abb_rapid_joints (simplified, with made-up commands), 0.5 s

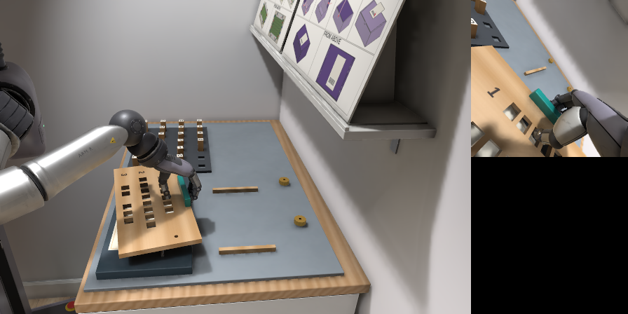R joints 126 102 61 133 -113 -71 39, 402 -304 83, -2 1 -100, 100 -9 -2, 31, tips 12 17 104, 19 60 105, 4 61 105, -10 61 102. Torso joints 753. Base. Camera 250 -996 552, 34 82 -47, 93 -37 3
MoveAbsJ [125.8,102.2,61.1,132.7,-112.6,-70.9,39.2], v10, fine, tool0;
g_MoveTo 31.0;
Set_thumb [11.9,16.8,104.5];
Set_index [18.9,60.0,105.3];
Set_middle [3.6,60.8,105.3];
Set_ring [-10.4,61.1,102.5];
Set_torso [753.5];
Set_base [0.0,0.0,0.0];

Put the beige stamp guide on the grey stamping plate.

MoveAbsJ [124.4,101.0,59.3,134.7,-118.6,-73.4,50.9], v30, fine, tool0;
g_MoveTo 16.2;
Set_thumb [15.9,50.8,91.5];
Set_index [17.7,41.8,100.1];
Set_middle [3.3,51.2,101.8];
Set_ring [-10.6,55.1,101.2];
Set_base [-0.1,0.0,0.0];
